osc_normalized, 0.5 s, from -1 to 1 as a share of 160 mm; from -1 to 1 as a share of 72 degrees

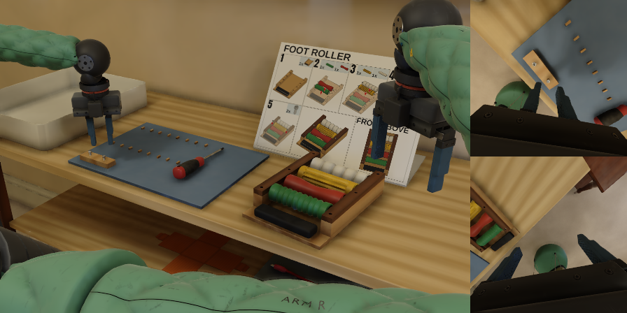R 603 -497 249, 1 0 -100, -48 -88 -1, 110. L 671 263 79, 0 0 -100, 66 -75 1, 30. Base. Camera -125 -674 611, 75 50 -44, 56 -83 0

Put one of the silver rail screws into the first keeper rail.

[-0.001, -0.003, -0.001, 0.000, 0.000, 0.000, -1.00, -0.002, 0.004, -0.100, 0.000, 0.000, 0.000, 0.56, 0.000, 0.000, 0.000]
